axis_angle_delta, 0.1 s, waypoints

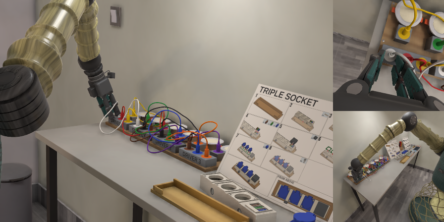R 976 -26 899, 33 -24 -91, -58 -82 1, 28. Camera -928 -932 1422, 92 32 -24, 34 -94 4

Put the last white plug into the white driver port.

position: -1.2 0.6 0.5; rotation: 0.73 0.68 -0.02 0.4
